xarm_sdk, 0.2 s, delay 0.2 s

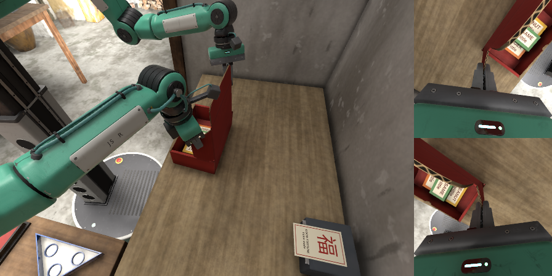R 532 -160 187, 26 8 -96, 50 -86 6, 2. L 616 114 188, 13 -25 -96, -97 -21 -8, 2. Base. Camera 596 -500 633, -7 62 -78, 100 7 -3
right.set_servo_cartesian([532.1, -160.5, 187.0, 176.4, -15.3, 31.2])
right.set_gripper_position(15)
left.set_servo_cartesian([616.0, 113.5, 187.8, -175.0, -15.5, -79.4])
left.set_gripper_position(17)
base.move(0.0, 0.0, 0.0)

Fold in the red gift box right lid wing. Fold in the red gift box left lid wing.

right.set_servo_cartesian([520.3, -143.2, 182.8, 176.2, -17.6, 11.0])
right.set_gripper_position(2)
left.set_servo_cartesian([590.9, 103.9, 182.6, -174.4, -17.5, -51.2])
left.set_gripper_position(0)
base.move(-0.2, 0.0, 0.0)
